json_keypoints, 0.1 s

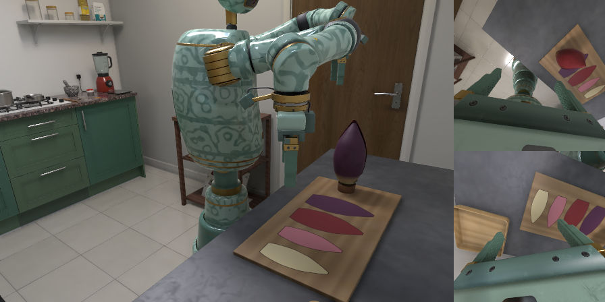R 214 -560 263, 0 0 -100, 0 100 0, 110. L 410 40 360, 0 0 -100, 0 -100 0, 110. Base. Camera 177 -1156 512, -14 93 -34, 99 13 -4
{"right": {"points": [213.3, -560.0, 383.0, 213.7, -624.9, 262.9, 213.7, -494.9, 263.0]}, "left": {"points": [410.1, 39.5, 479.6, 410.0, -25.5, 359.6, 410.0, 104.5, 359.7]}, "base": [0.0, 0.0, 0.000]}

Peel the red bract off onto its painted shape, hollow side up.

{"right": {"points": [213.3, -559.6, 382.6, 213.2, -624.7, 262.6, 213.2, -494.7, 262.5]}, "left": {"points": [409.6, 39.6, 478.7, 409.6, -25.4, 358.7, 409.6, 104.6, 358.7]}, "base": [0.1, -0.3, 0.000]}
